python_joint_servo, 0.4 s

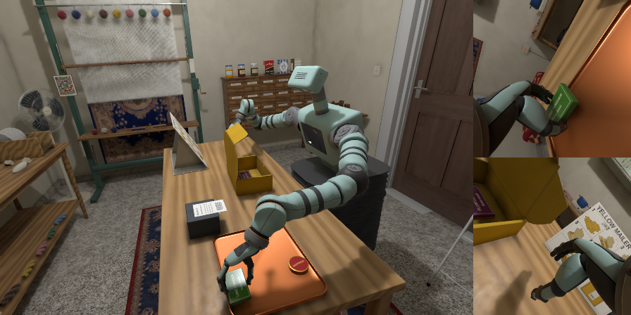R joints 44 68 5 132 109 -120 79, 485 -273 136, 0 0 -100, 98 21 0, 67, tips 12 0 104, 18 79 105, 4 80 105. L joints 73 74 -49 52 88 -58 11, 697 566 37, 2 26 -97, -100 -2 -3, 49, tips 12 -16 104, 18 -78 106, 3 -77 105. Torso joints 111. Base. Camera 788 999 576, -22 -90 -39, -96 26 -6
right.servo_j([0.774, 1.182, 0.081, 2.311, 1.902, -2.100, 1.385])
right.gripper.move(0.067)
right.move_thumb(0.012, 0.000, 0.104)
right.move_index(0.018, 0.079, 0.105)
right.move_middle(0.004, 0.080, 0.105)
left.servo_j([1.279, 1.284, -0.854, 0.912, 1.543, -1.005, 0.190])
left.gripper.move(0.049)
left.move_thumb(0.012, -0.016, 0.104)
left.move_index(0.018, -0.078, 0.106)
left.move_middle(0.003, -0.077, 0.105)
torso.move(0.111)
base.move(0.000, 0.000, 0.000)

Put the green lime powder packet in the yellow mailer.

right.servo_j([0.772, 1.181, 0.082, 2.312, 1.901, -2.100, 1.385])
right.gripper.move(0.068)
right.move_thumb(0.012, -0.001, 0.104)
left.servo_j([1.291, 1.473, -0.829, 1.231, 1.591, -1.174, 0.414])
left.gripper.move(0.033)
left.move_thumb(0.013, -0.029, 0.102)
left.move_index(0.017, -0.068, 0.106)
left.move_middle(0.003, -0.074, 0.105)
